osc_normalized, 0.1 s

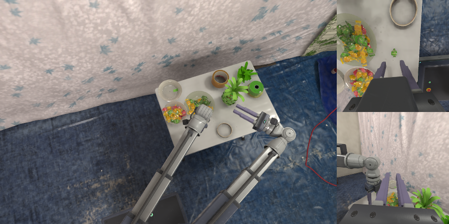R 508 -587 310, 77 64 -1, 64 -77 0, 18. L 541 -437 76, 0 0 -100, -100 0 0, 40. Camera 209 -150 1457, 32 -11 -94, -32 -95 0

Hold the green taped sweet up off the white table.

[0.001, -0.002, -0.015, 0.008, -0.009, 0.000, 0.55, -0.002, 0.003, -0.026, 0.000, 0.000, 0.000, 0.00]
